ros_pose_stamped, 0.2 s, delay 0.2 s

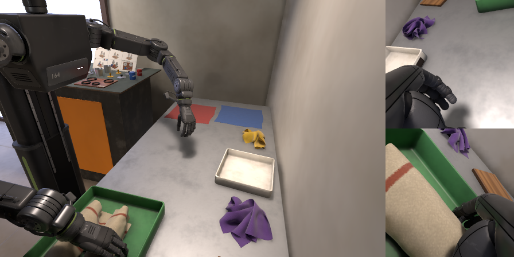R 461 -368 825, 3 2 -100, 96 27 3, 81, tips 13 -10 103, 18 89 104, 3 89 105, -11 90 102, -23 85 87. L 499 154 913, -26 0 -96, -69 70 19, 32, tips 13 -17 104, 18 -61 105, 3 -62 105, -10 -62 102, -23 -64 92. Base. Camera 755 -643 1383, -22 85 -48, 97 26 3
right_pose: {position: {x: 0.4609, y: -0.3677, z: 0.8248}, orientation: {x: 0.602, y: 0.798, z: 0.015, w: 0.007}}
right_gripper: {position: 0.0806}
right_thumb: {thumb_x: 0.0128, thumb_y: -0.0105, thumb_z: 0.1031}
right_index: {index_x: 0.0177, index_y: 0.0890, index_z: 0.1043}
right_middle: {middle_x: 0.0033, middle_y: 0.0894, middle_z: 0.1051}
right_ring: {ring_x: -0.0108, ring_y: 0.0903, ring_z: 0.1025}
right_little: {little_x: -0.0229, little_y: 0.0853, little_z: 0.0871}
left_pose: {position: {x: 0.4986, y: 0.1541, z: 0.9129}, orientation: {x: 0.383, y: -0.914, z: -0.052, w: 0.122}}
left_gripper: {position: 0.0319}
left_thumb: {thumb_x: 0.0125, thumb_y: -0.0172, thumb_z: 0.1045}
left_index: {index_x: 0.0179, index_y: -0.0614, index_z: 0.1050}
left_middle: {middle_x: 0.0031, middle_y: -0.0621, middle_z: 0.1053}
left_ring: {ring_x: -0.0102, ring_y: -0.0621, ring_z: 0.1018}
left_little: {little_x: -0.0232, little_y: -0.0639, little_z: 0.0918}
base: {forward: 0.0000, left: 0.0000, turn_left: 0.000}

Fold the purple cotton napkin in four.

right_pose: {position: {x: 0.4605, y: -0.3681, z: 0.8300}, orientation: {x: 0.602, y: 0.798, z: 0.015, w: 0.007}}
right_thumb: {thumb_x: 0.0127, thumb_y: -0.0103, thumb_z: 0.1030}
right_index: {index_x: 0.0173, index_y: 0.0894, index_z: 0.1045}
right_middle: {middle_x: 0.0032, middle_y: 0.0895, middle_z: 0.1050}
right_ring: {ring_x: -0.0107, ring_y: 0.0902, ring_z: 0.1025}
right_little: {little_x: -0.0235, little_y: 0.0879, little_z: 0.0855}
left_pose: {position: {x: 0.4986, y: 0.1542, z: 0.9128}, orientation: {x: 0.383, y: -0.914, z: -0.051, w: 0.122}}
left_gripper: {position: 0.0321}
left_thumb: {thumb_x: 0.0122, thumb_y: -0.0165, thumb_z: 0.1046}
left_index: {index_x: 0.0179, index_y: -0.0619, index_z: 0.1052}
left_middle: {middle_x: 0.0030, middle_y: -0.0619, middle_z: 0.1054}
left_little: {little_x: -0.0238, little_y: -0.0639, little_z: 0.0916}
base: {forward: 0.0000, left: -0.0001, turn_left: 0.000}
